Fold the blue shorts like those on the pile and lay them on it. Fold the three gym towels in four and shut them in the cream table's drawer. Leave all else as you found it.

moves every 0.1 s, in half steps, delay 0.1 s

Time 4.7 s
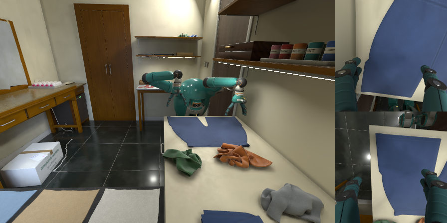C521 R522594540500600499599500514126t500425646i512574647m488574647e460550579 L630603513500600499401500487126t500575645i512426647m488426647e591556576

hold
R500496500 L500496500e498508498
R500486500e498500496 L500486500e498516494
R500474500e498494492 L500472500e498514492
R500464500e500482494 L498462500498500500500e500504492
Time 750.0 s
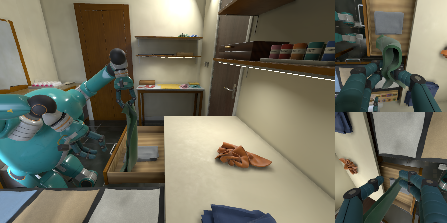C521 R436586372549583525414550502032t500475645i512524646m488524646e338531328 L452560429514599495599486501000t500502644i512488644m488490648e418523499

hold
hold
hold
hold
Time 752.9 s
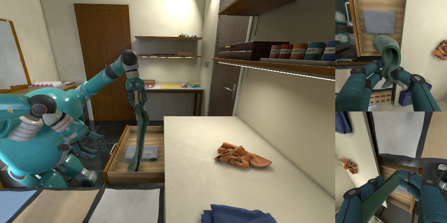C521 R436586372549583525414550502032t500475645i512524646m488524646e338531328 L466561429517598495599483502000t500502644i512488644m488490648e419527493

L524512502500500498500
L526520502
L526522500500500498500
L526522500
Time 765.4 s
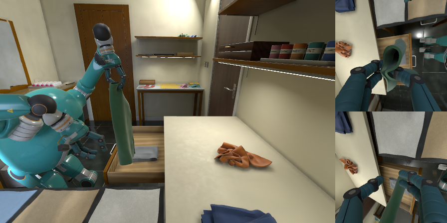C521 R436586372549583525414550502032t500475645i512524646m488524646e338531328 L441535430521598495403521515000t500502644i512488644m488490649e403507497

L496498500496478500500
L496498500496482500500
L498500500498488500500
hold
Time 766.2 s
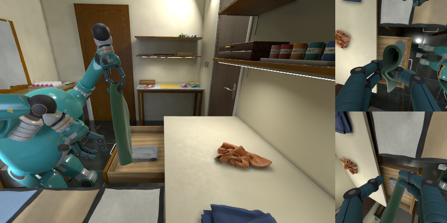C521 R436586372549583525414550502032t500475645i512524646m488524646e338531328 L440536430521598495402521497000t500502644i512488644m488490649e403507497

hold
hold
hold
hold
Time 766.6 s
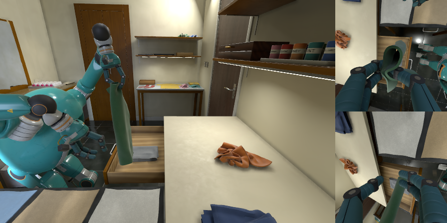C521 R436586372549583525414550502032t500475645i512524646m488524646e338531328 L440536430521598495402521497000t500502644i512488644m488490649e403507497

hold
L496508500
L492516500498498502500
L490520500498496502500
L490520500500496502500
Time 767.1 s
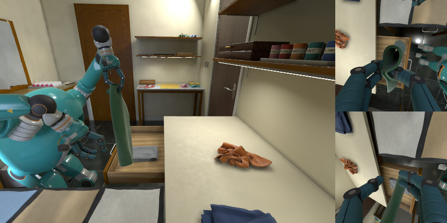C521 R436586372549583525414550502032t500475645i512524646m488524646e338531328 L439537430521598495402520497000t500502644i512488644m488490649e404507498

L488520500500496502500e514510510
L490520500498496502500e516514512
L492520500498496502500e510510510
L490520500500496502500e506504508
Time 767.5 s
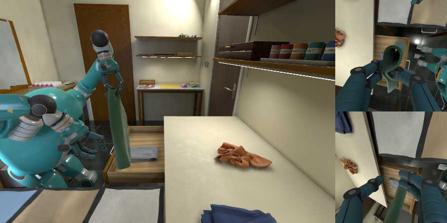C521 R436586372549583525414550502032t500475645i512524646m488524646e338531328 L437542430519598495402519494000t500502644i512488644m488490649e406509501

L488518498500496502500
L492520498498496502500
L494522498498496504500
L494522498e514514504
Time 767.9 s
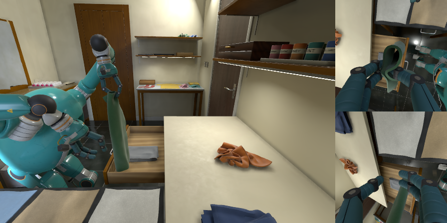C521 R436586372549583525414550502032t500475645i512524646m488524646e338531328 L435547429518598495402517491000t500502644i512488644m488490649e407510502

L492522498500498504500e516518504
L494522500500496504500e516516504
L498516500
L504514500500500502500
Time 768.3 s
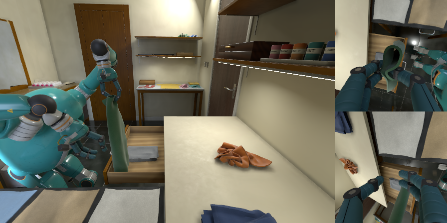C521 R436586372549583525414550502032t500475645i512524646m488524646e338531328 L434551429516599495402515489000t500502644i512488644m488490649e411513503

L506512500
L508512500500500502500
L514510500
L520508500
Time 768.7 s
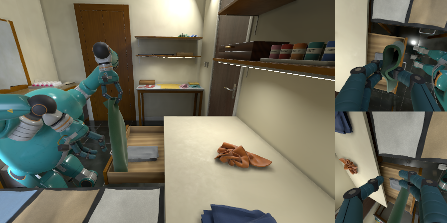C521 R436586372549583525414550502032t500475645i512524646m488524646e338531328 L435554429514599495402514489000t500502644i512488644m488490649e412514504

L522506502
L524506502
L524508502
L522508500
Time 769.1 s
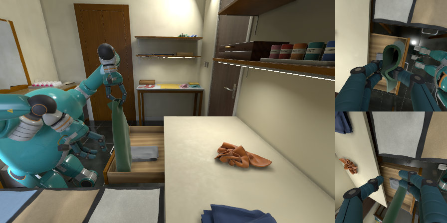C521 R436586372549583525414550502032t500475645i512524646m488524646e338531328 L440556429514599495401513489000t500502644i512488644m488490649e414516503

L522508500
L522506502
L522508502500502500500
L522508500
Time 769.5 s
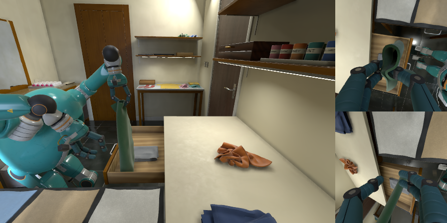C521 R436586372549583525414550502032t500475645i512524646m488524646e338531328 L445557429514599495401514489000t500502644i512488644m488490649e415518502

L522508500
L524506502
L524508502500502498500
L522512502
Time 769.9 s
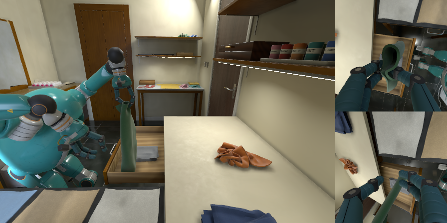C521 R436586372549583525414550502032t500475645i512524646m488524646e338531328 L450559429514599495401514490000t500502644i512488644m488490649e416521500

L520512500
L522512500500500498500
L522512500500502498500
L522512502500502498500
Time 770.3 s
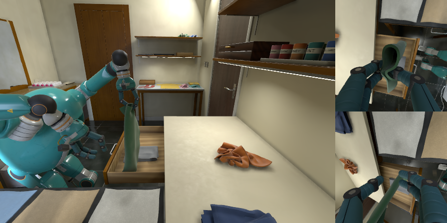C521 R436586372549583525414550502032t500475645i512524646m488524646e338531328 L455562429515599495401515492000t500502644i512488644m488490649e418523499

L524514502e504506492
L526518502500500498500e502504492
L526518500502502498500e504512492
L526518500e506516492
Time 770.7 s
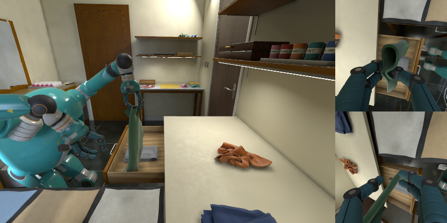C521 R436586372549583525414550502032t500475645i512524646m488524646e338531328 L461565430516599495402516493000t500502644i512488644m488490649e419525498

L524520500500500498500
L526520502500500498500
L528524502500502498500
L528528502500502498500
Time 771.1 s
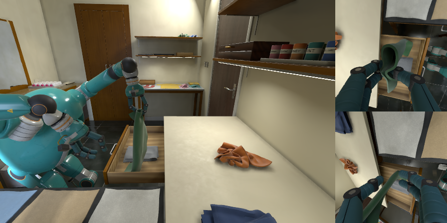C521 R436586372549583525414550502032t500475645i512524646m488524646e338531328 L466570430517598495402517494000t500502644i512488644m488490649e420528496

L528530502500502498500
L530528499500502498500
L530528499500502498500
L530530501500502498500
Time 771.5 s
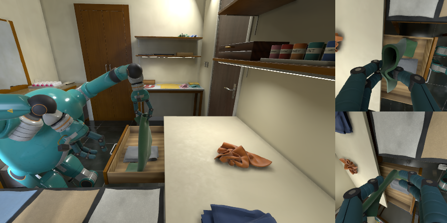C521 R436586372549583525414550502032t500475645i512524646m488524646e338531328 L473576430518598495402518496000t500502644i512488644m488490649e422532495

L530530501
L530530501502502498500
L528530502
L524532500500500498500
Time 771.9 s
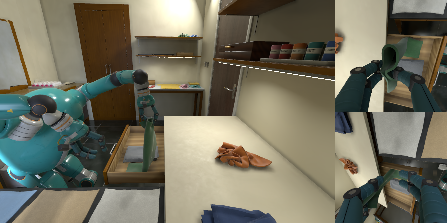C521 R436586372549583525414550502032t500475645i512524646m488524646e338531328 L479582430519598495402519497000t500501644i512488644m488490649e424538492

L524534502500500496500
L524534502500500496500
L526534500
L526534500500500498500
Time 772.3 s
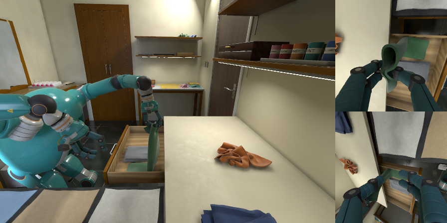C521 R436586372549583525414550502032t500475645i512524646m488524646e338531328 L485590430521598495402521498000t500501644i512488644m488490649e425543490

L524534500500500496500
L522530502
L516520502
hold
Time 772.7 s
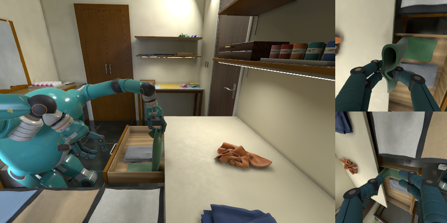C521 R436586372549583525414550502032t500475645i512524646m488524646e338531328 L490596430522597495403522498000t500501644i512488644m488490649e426548487

hold
hold
hold
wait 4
L500508498e496494500
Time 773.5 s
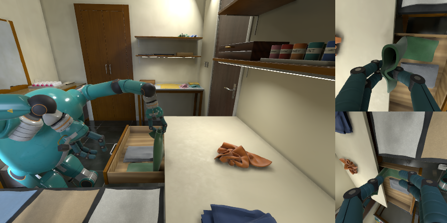C521 R436586372549583525414550502032t500475645i512524646m488524646e338531328 L490597430523597495403523498000t500501644i512488644m488490649e426549487

L502518498e498502502
L502522498500500498500
L502526498
L504524500500498498500
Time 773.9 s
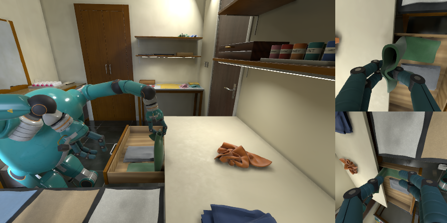C521 R436586372549583525414550502032t500475645i512524646m488524646e338531328 L491601430523597495403523498000t500501644i512488644m488490649e426549487

L502524498500498498500
L492530498500500496500
L480538498500500496500
L472542498500500496500
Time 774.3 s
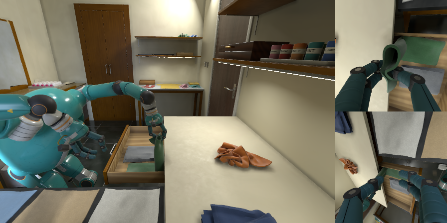C521 R436586372549583525414550502032t500475645i512524646m488524646e338531328 L490607429525597495403525497000t500501644i512488644m488490649e427551489

L472542498500500496500
L470536499500500496500e504496524
L470530497500500496500e500488516
L468526497e500492514
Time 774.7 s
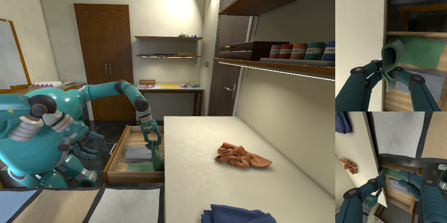C521 R436586372549583525414550502032t500475645i512524646m488524646e338531328 L484616429529596495404528497000t500501644i512488644m488490649e429551495

L468528499500498498500
L470528499500498496500
L468526497
L468526497500500498500
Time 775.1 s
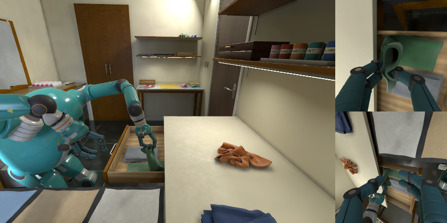C521 R436586372549583525414550502032t500475645i512524646m488524646e338532329 L477622428531595496405531497000t500501644i512488644m488490649e430550498

L468526499500500496500
L470528499
L472526498500500496500
L470528497
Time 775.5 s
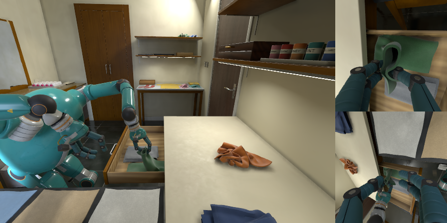C521 R436586372549583525414550502032t500475645i512524646m488524646e338532329 L471627428533594495406533497000t500501644i512488644m488490649e430551499

L470528497500500498500e498496492
L472528498500500496500e498496490
L472526498500500496500e500504494
L470530497500500498500e500508492
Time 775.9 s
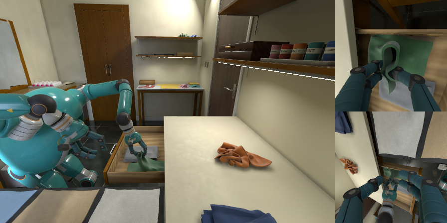C521 R436586372549584525414550502032t500475645i512524646m488524646e338531328 L464634427536593495407536497000t500501644i512488644m488490649e430550498

L472526496500500496500e500506492
L476522498e500506492
L480522500500500498500
L482522498500500498500
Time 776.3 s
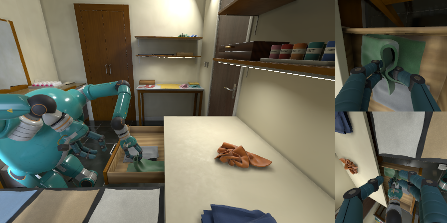C521 R436586372549583525414550502032t500475645i512524646m488524646e338531328 L458639427538592496407538497000t500501644i512488644m488490649e430552496

L482522498500500498500
L484522498500500498500
L484522498500498498500
L482522498500500496500
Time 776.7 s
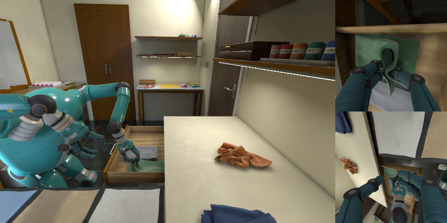C521 R436586372549583525414550502032t500475645i512524646m488524646e338531328 L455644427539592495408539497000t500501644i512488644m488490649e430554495

L482520500
L490512500
hold
hold
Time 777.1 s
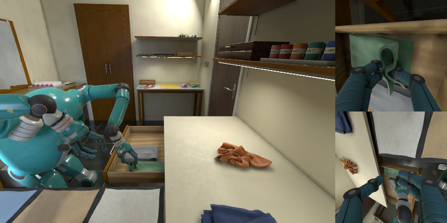C521 R436586372549583525414550502032t500475645i512524646m488524646e338531328 L452648427541591495409540497000t500501644i512488644m488490649e430556493

L500500500
Lt500476484i500514494m500528485
Lt500486491i500508497m500519490
Lt500507499i500497500m500501496
Lt500522502i500490502m500488498
Lt500524502i500489502m500486498
Lt500522502i500488503m500485499
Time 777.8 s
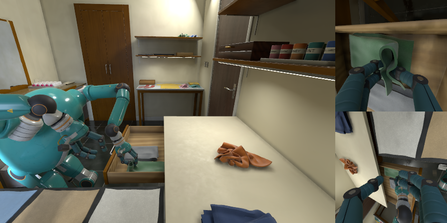C521 R436586372549583525414550502032t500475645i512524646m488524646e338531328 L452648427541591495409540497005t500508643i512485645m488487647e430556493

Lt500509500i500495501m500493500
Lt500501500i500499500m500498500
hold
Lt500498500
hold
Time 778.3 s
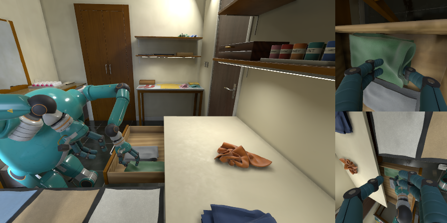C521 R436586372549583525414550502032t500475645i512524646m488524646e338531328 L452648427541591495409540497034t500526645i512476647m488475646e430556493

Lt500499500
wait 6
L496498500500500504500
L492496500500500508500
L490494500500500508500
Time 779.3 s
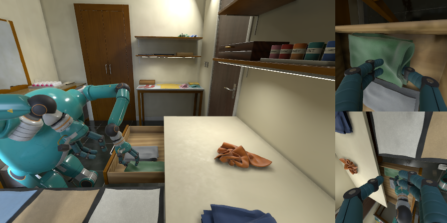C521 R436586372549583525414550502032t500475645i512524646m488524646e338531328 L451647427539592496408539497032t500525645i512476646m488475646e430556494

L490492498500500508500
L490492498500500510500
L490494500500500510500
L488492500500500510500e500492508
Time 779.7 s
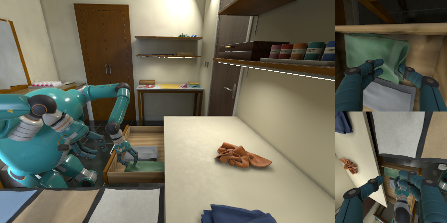C521 R436586372549583525414550502032t500475645i512524646m488524646e338531328 L449646426532595496405532497032t500525645i512476646m488475646e430556495

L486488500498500512500e500492504
L486486498498500512500
L484488500500502512500
L484488500500502514500
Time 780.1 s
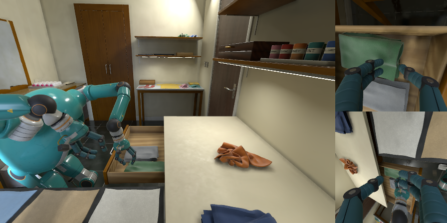C521 R436586372549583525414550502032t500475645i512524646m488524646e338531328 L446643426524597495403524497032t500525645i512476646m488475646e430554497

L486486500500500512500
L490472500500500508500
L494456500500500506500
L494448502500500506500
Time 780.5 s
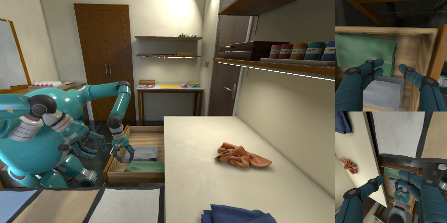C521 R436586372549583525414550502032t500475645i512524646m488524646e338531328 L443638426517598495401517498032t500525645i512476646m488475646e430553499

L496448504
L506446506e492464508
L514442506500500498500e492466508
L518440508500500494500e492468514
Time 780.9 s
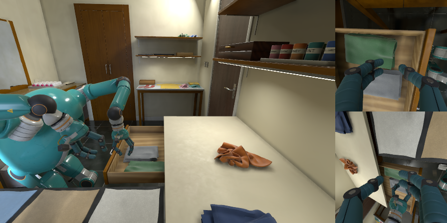C521 R436586372549583525414550502032t500475645i512524646m488524646e338531328 L442628427515599495401515498032t500525645i512476646m488475646e429547501

L518440508500500494500e490466512
L520440508500498494500
L518444506502498494500
L510466504
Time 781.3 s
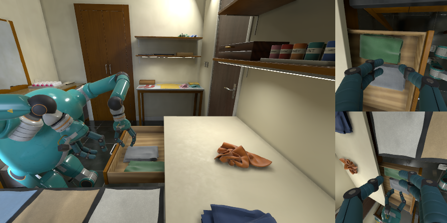C521 R436586372549583525414550502032t500475645i512524646m488524646e338531328 L447614429520598495402520497032t500525645i512476646m488475646e427540504

L504488502500500498500
hold
hold
B501500500
B509498502
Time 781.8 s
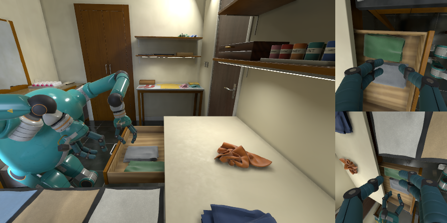C521 R436586372549583525414550502032t500475645i512524646m488524646e338531328 L448610430521598495402521497032t500525645i512476646m488475646e427538505

B524496505
B539494507
B549493509
B552493510
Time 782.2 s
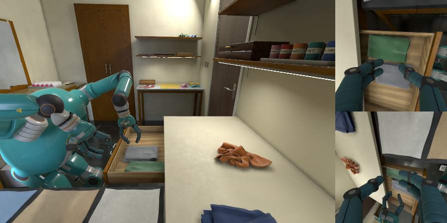C521 R445585372549583525414551501032t500475645i512524646m488524646e349531327 L457610429522598495402522496032t500525645i512476646m488475646e435538505

B548493509
B538494507
B523496504
hold
